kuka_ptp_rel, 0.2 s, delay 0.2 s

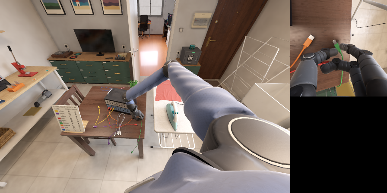R joints 79 34 -123 88 -67 -13 -83, 689 -343 785, -9 -27 -96, -63 -73 26, 0, tips 0 -13 167, 15 11 176, -15 -25 119. Torso joints 912. Base. Camera 128 -51 1732, 61 -39 -69, -54 -84 0

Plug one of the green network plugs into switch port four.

PTP_REL {A1 -0.18, A2 -0.38, A3 -0.16, A4 -0.75, A5 0.03, A6 0.11, A7 -0.59}
